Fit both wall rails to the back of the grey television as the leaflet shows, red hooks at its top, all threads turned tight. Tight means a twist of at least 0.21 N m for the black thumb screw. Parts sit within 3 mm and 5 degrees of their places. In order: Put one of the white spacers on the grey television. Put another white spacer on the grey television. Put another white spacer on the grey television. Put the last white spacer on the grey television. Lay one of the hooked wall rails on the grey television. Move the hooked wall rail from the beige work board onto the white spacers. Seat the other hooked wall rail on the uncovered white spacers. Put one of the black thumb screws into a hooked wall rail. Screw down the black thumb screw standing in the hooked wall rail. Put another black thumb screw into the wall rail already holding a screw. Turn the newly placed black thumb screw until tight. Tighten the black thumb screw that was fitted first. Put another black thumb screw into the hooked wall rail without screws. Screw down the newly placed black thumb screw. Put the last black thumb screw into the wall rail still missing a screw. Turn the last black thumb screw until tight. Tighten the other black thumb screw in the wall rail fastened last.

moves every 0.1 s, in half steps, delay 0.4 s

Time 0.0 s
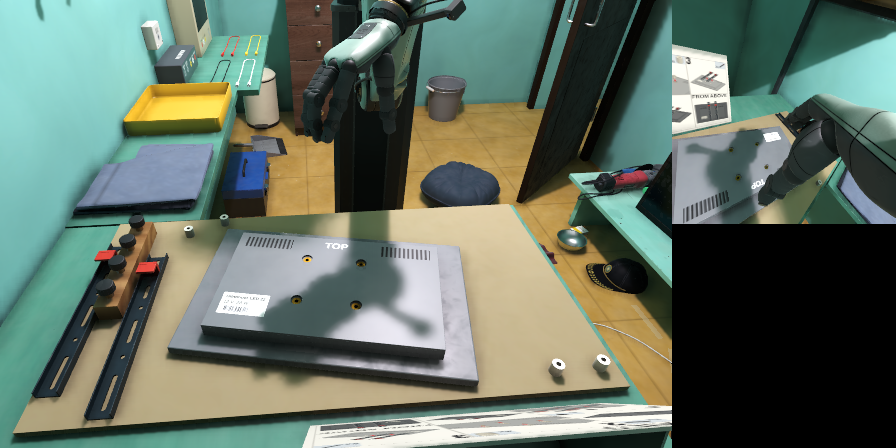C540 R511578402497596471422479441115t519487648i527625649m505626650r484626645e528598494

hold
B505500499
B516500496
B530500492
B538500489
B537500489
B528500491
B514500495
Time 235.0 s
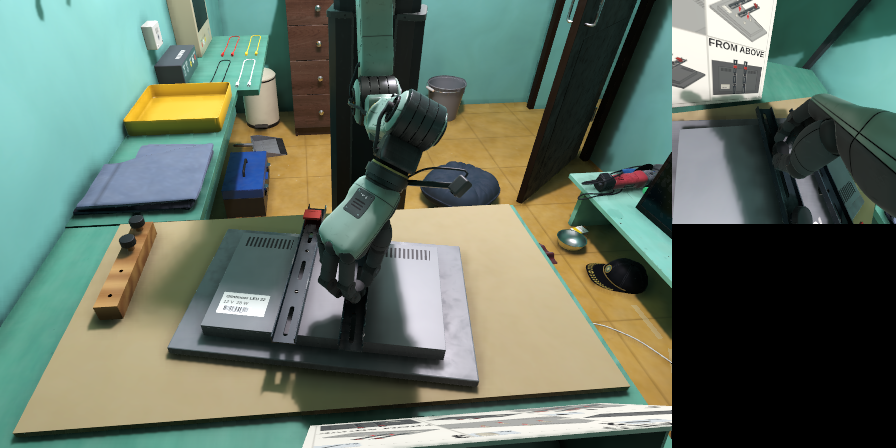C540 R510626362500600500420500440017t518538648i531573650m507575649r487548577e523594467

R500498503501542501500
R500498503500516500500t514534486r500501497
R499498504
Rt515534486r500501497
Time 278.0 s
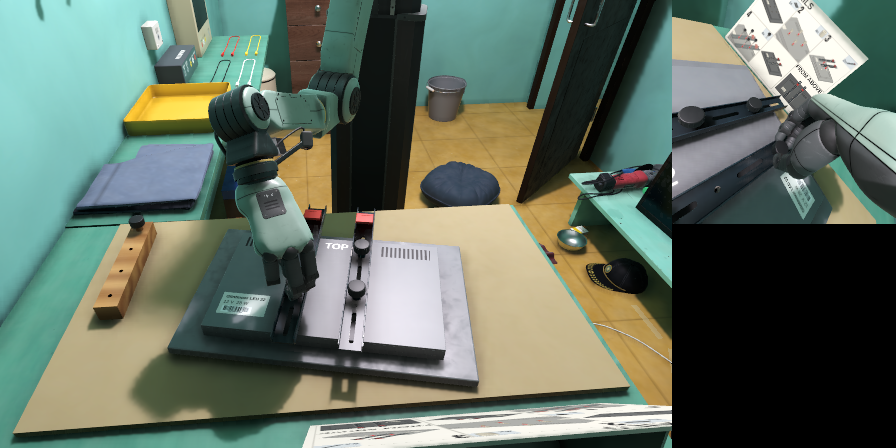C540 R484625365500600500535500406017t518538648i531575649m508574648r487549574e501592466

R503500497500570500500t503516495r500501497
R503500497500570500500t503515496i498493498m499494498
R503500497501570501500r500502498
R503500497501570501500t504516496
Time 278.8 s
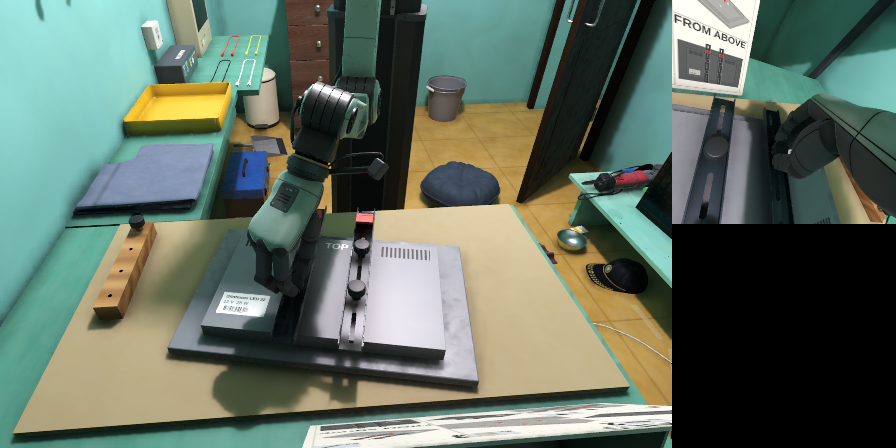C540 R484625365501600500434501424018t518537648i531575649m507574649r487551567e513596472

R500500497500582500500i499494498
R500500497500576500500t503510498i499495499m500497499
R500500497501540501500t501503500i500499500m500499500
R500500497501498501500t500499500i500501500m500501500
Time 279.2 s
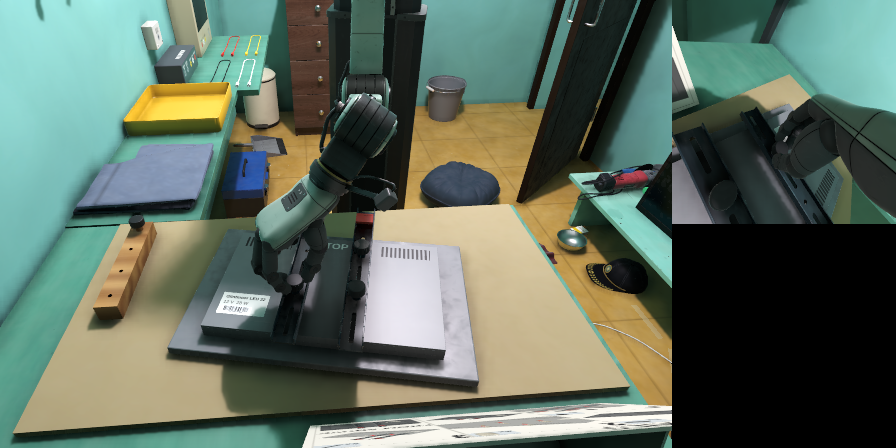C540 R485625365500600500404500473018t519538648i531575649m508574649r487552567e517592462

R500500500500460500500
R500500500500432500500i500501500m500501500
R499500501500420500500t500499500i500501500m500501500
R499500501499422501500t500497500i500503500m500503500
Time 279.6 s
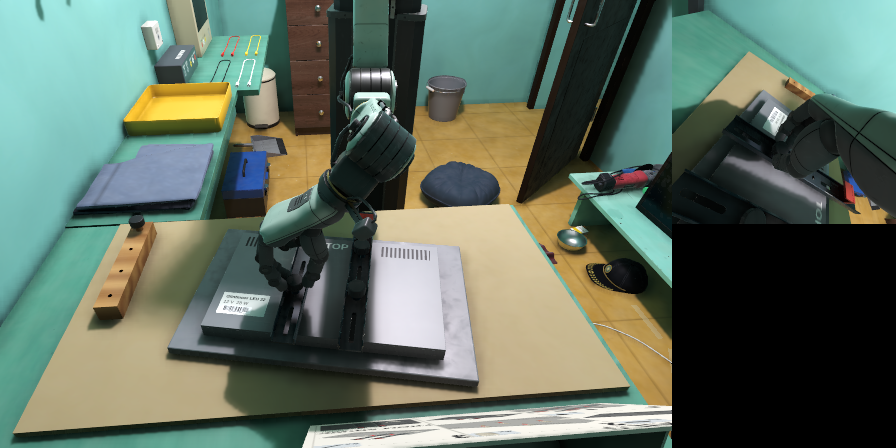C540 R485625365500600500401500512019t518537649i531576650m507575649r487552567e518584450

R500500500497424500500t500497500
R500502500499428499500i500501500r500500501
R499502501500430500500i500501500m500501500r500498505
R499500501500432500500t501499500m501501500r500498506
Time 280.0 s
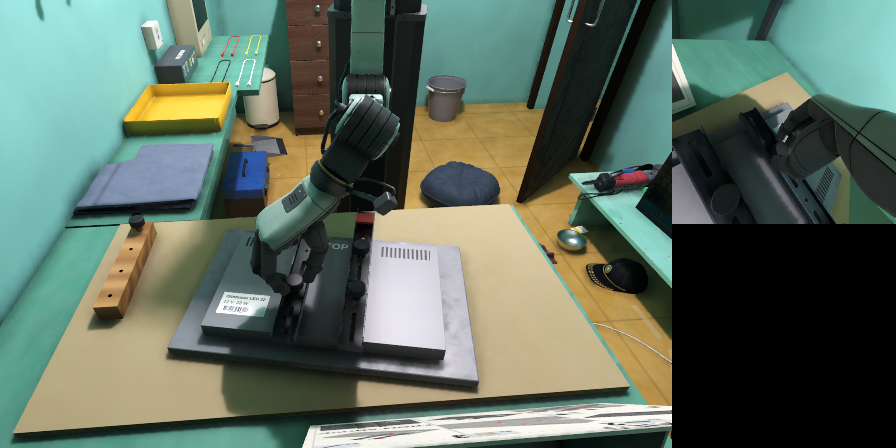C540 R485625365500600501408500462023t519535649i531577650m507577649r487552567e517591461

R499500501499432499500r500499506
R499500501499432499500m500501500r500499506
R499502501500432497500r500499506
R499500499500432497500r500499504
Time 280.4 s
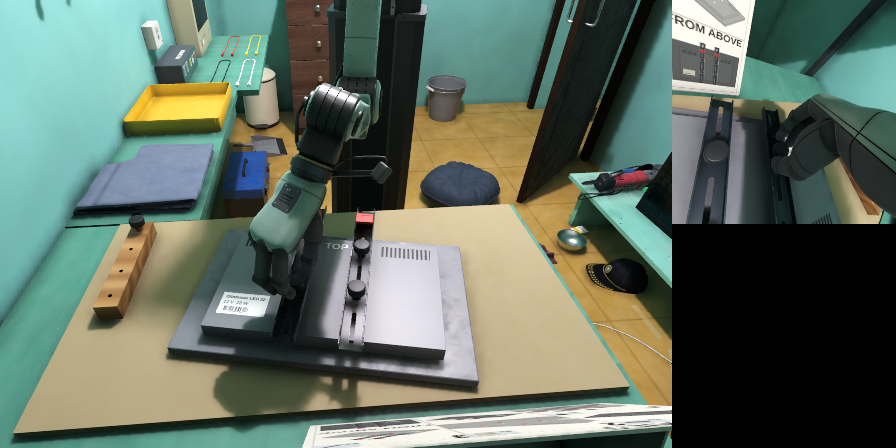C540 R485625365499600501441500419028t519533648i531580650m508579649r487551570e514596471

R499500499500432500500r500499502
R499500499500432500500t500501500
R499502501501430499500t500504500i500496500m500497500r500500501
R499500501501428499500
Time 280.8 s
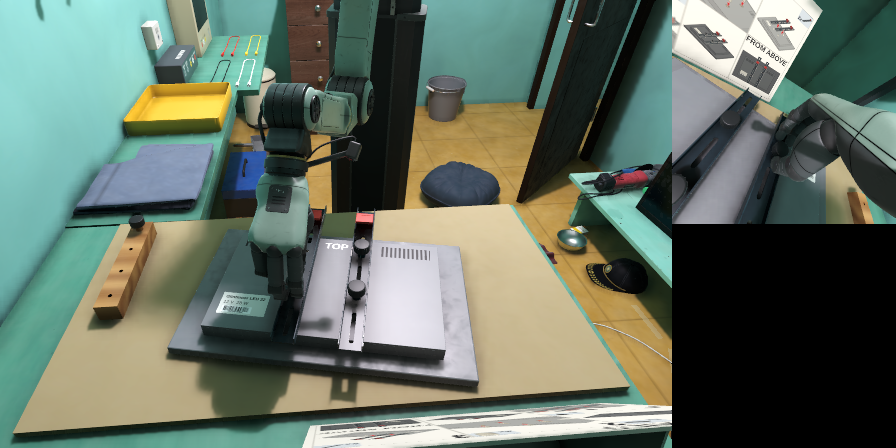C540 R484625365500600500490500401029t519532648i531580650m508580649r487549578e509596473

R499500499501430499500t500504500i500496500m500496500
R499498499501450499500t500500501i500497500m500496500
R500498500501478499500t500507498i499497499m500499499r500500499
R501500501501506499500t502519494i499492497m500494497r500500496
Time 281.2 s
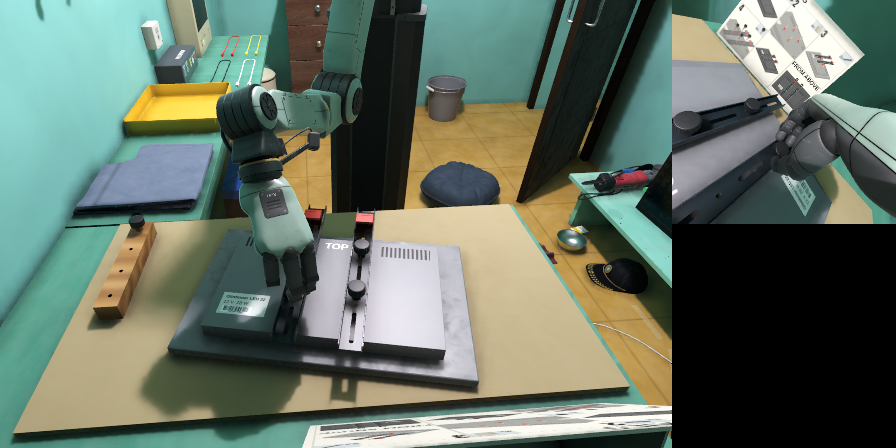C540 R484625365499600500542500409025t520534648i531578650m508579649r487548580e502593467

R501500501501532499500t502523492i498490497m500493497
R503500500500554500500r500500496
R503500500500570500500t504522492i498489496m500493497r500500497
R503500500500576500500t504521493r500500497
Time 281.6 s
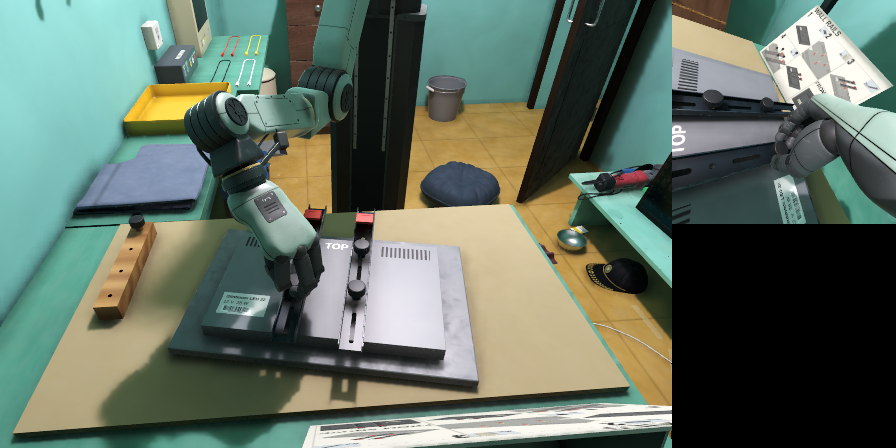C540 R484625365500600500566500425020t520536649i531576650m508575648r487549579e496587460

R501500499500572500500t504519494i499490497r500500497
R501498499500570500500r500501497
R504498498499570501500
R504500498499570501500t503518494i498491497m499494498r500501497
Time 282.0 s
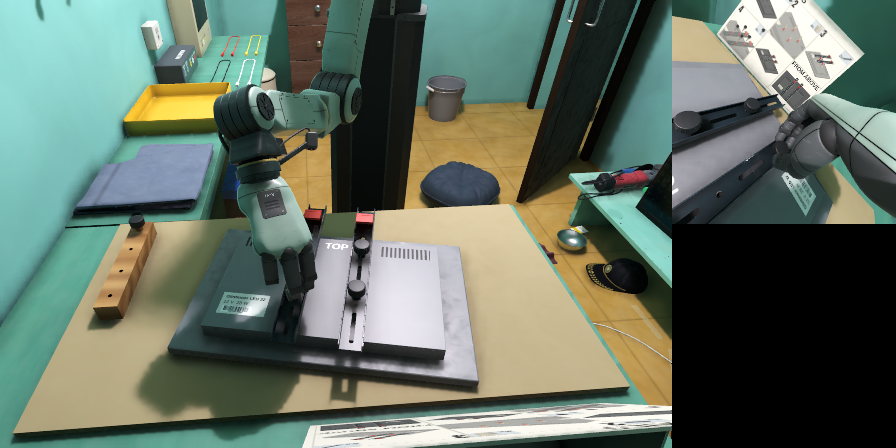C540 R484625365500600500529500404018t519538648i530575649m508574648r487549574e501593467

R503500497500570500500m499495498r500501497
R503500497501570501500i498492497
R501500499501570501500t504517494r500502498
R501498499500572500500
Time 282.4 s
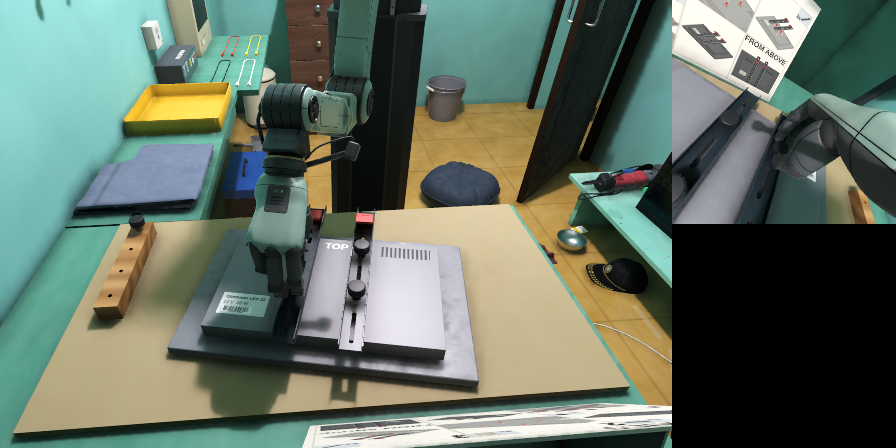C540 R484625365500600500476500403018t519538648i531575649m508574648r487550571e509596473

R500498497500574500500t504519494i499490497m500494498
R501498496501576501500t504521493i499489497m500493497
R501498496501580501500t505523492i498488496m500492497
R501498496501582501500i498487496m500491497
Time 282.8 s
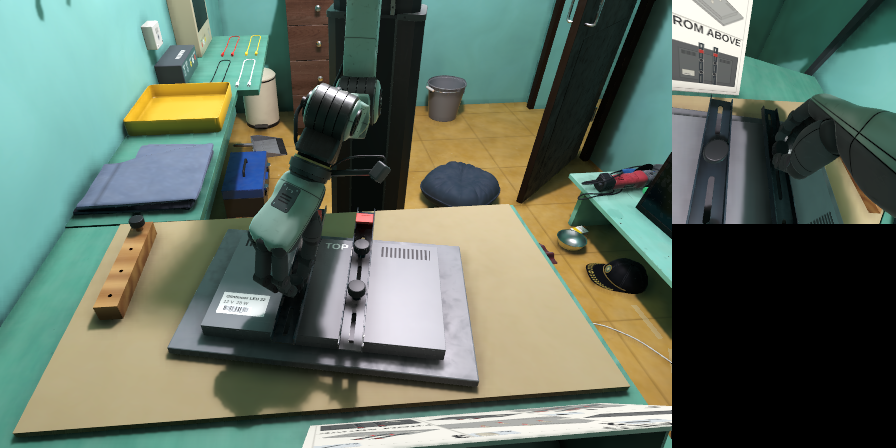C540 R485625365501600500430500428018t519538648i530576649m507574648r487552567e514596472

R500498497501582501500
R500498497500568503500t505523493i498488497m500492497
R500498497501536501500
R499498499500510500500t505521494i498489497
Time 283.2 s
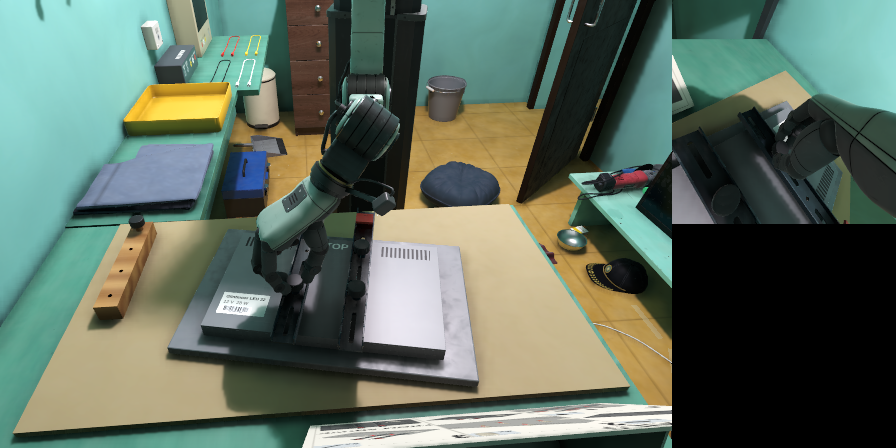C540 R485625365501600500402501479017t519538648i531575649m507574648r487552567e517591461

R499498499t504518495i498490497m500494498
Rt504516495i498491497m500495498
R499500499500496500500t502509498i499495499m500497499
R499500499500490500500t500501500i500499500m500499500
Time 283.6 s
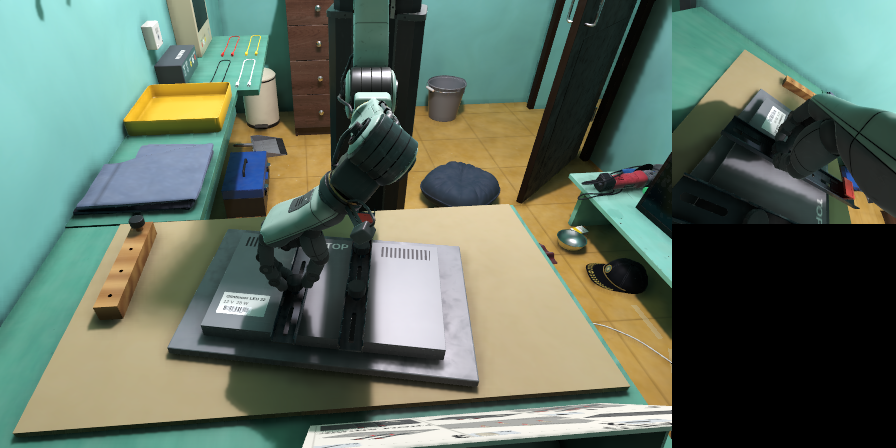C540 R485625365500600500401500517017t519538648i531575650m507574648r487552567e518583449

R499500499500472500500t500500499i501500500m500501500
R499500499500444500500t500500499i500501500
R500500500500424500500m500501500
R500500503500422500500t499500500i500502500m500501500
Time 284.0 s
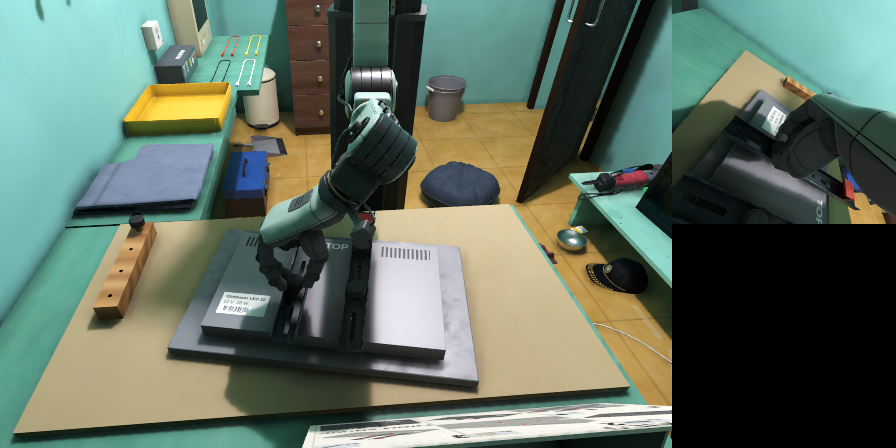C540 R485625365500600500401500515018t519537648i531575650m507574648r487552567e518584449

R500500503499424499500t500497500i500504500m500503500
R499502501499424499500i500503500m500504499
R500502500497426500500m500502500r500500501
R500500500497430500500i500501500r500498505
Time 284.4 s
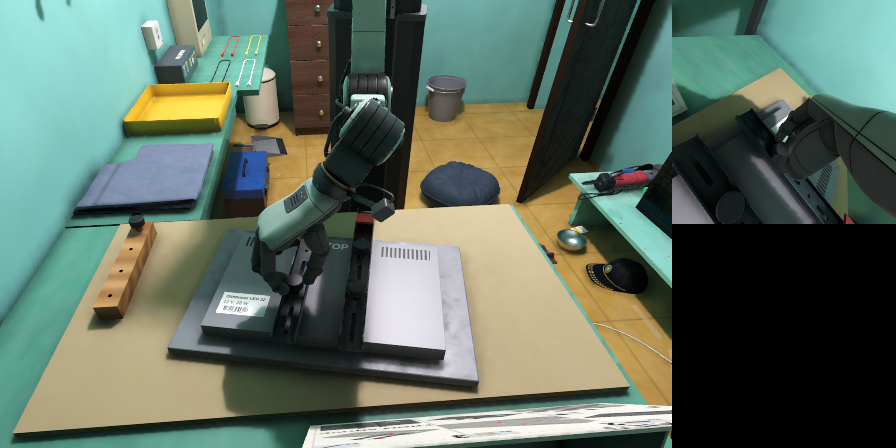C540 R485625365500600501404500471022t519535648i531577650m507576649r487552567e518590458

R499500501500432500500m501501501r500498506
R499500501500434500500t500499501r500499506
R500502500500432497500r500499506
R500502500500432497500m500501501r500499506
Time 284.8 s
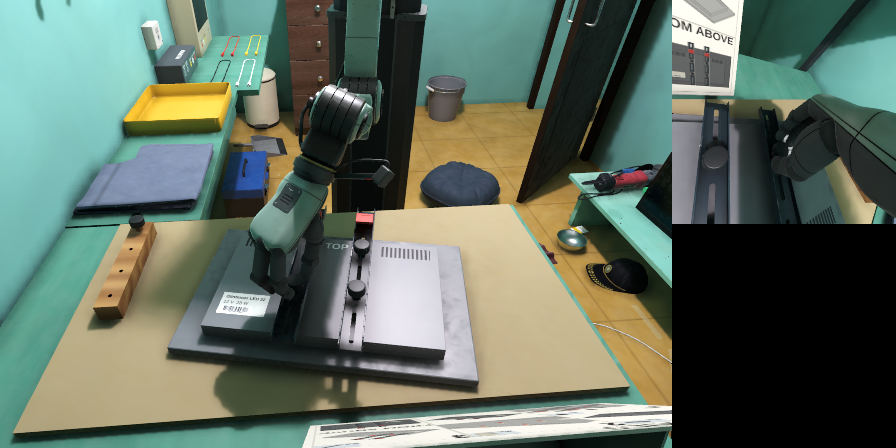C540 R485625365500600500435500424028t519533648i531580650m507579648r487552568e514596470

R497500500499432499500r500499504
R500500500499432499500r500499502
R500500500501432499500t501504500i500497500m500498500r500499501
R499500499501428499500t501506500i500495500m500495500
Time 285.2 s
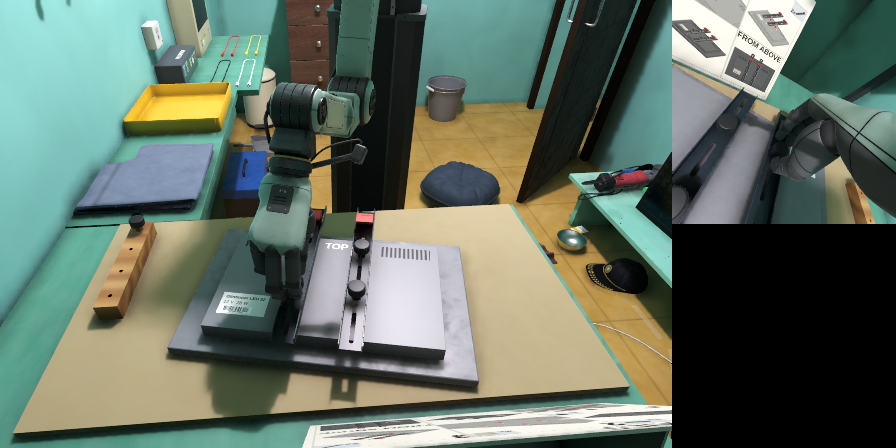C540 R484625365499600500482500402030t519531649i531580650m508580649r487550576e510596473

R499500499501424499500t500506500i500495500m500495500
R500500500501438499500t500503499i500499499m500499499
R500498500501462499500t501509497i499497499m500498498r500501498
R500498500501490499500t501515495i499495498m500496497r500500496
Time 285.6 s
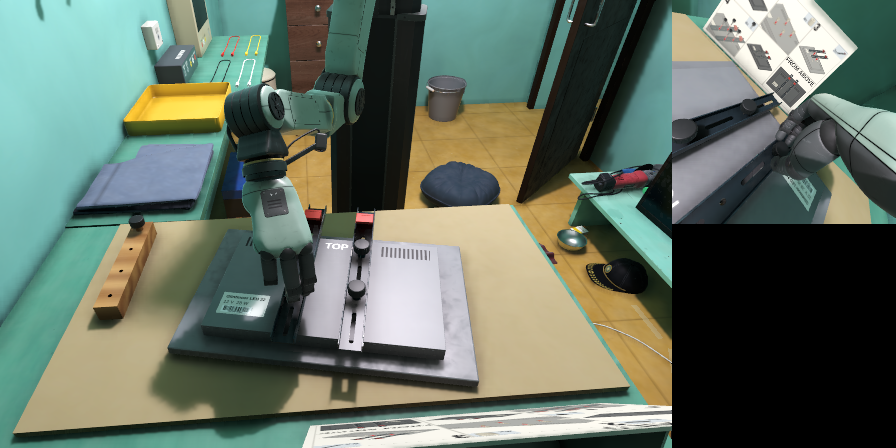C540 R484625365499600500534500406026t519534649i531579650m508580650r487548579e503594469

R500500500501516499500t501518495i499492498m500494498
R503500500501540499500t501522493i498490497m499492498r500500497
R503500500500562500500t502522492i498489496m499492497r500500497
R501500499500574500500t503522493i498489497m500491497r500500497
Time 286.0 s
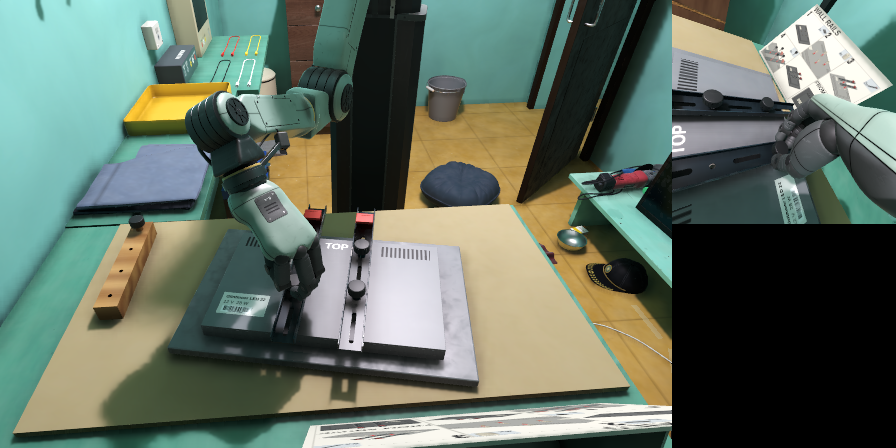C540 R484625365500600499567500426020t520537648i531576650m508576649r487549578e496588460

R501500499500576500500t503521493m500492497r500501497
R501500499500572500500t503520493i499490497r500501497
R501500499500570500500t503518494i499491497m500493497r500501497
R501500499501570501500t503517495i498492498m500494498r500501497
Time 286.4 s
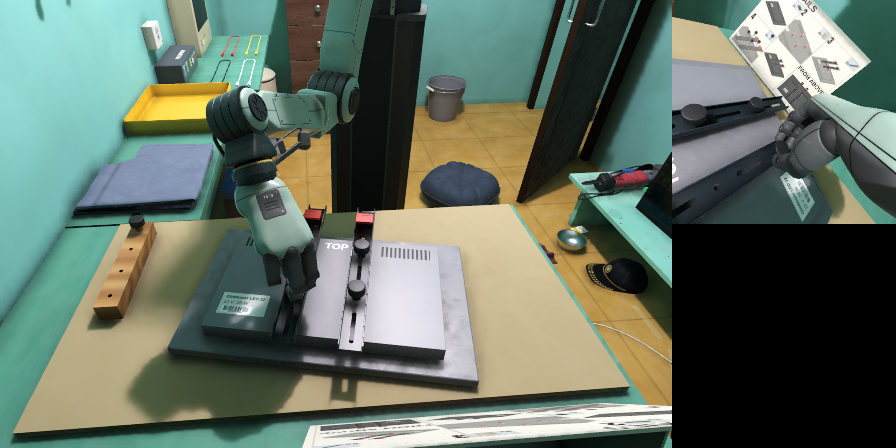C540 R484625365500600500538500407017t519538648i531575649m507575648r487549574e500592466

R503500497501570501500t503516495i498493498
R501500499499570501500t503516496m500495498r500501498
R501500499499570501500t503515496r500502499
R501500499501572501500i499494498
